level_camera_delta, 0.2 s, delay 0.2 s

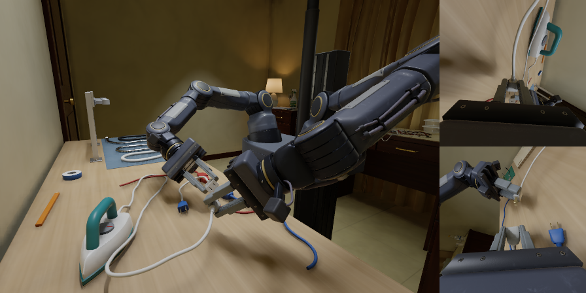R -28 212 514, 68 39 -63, -66 70 -27, 29. L -7 213 405, -73 59 36, -62 -79 4, 24. Camera 282, 0 23 97, 100 0 0

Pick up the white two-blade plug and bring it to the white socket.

R495492505514508454471 L491491528499495546477
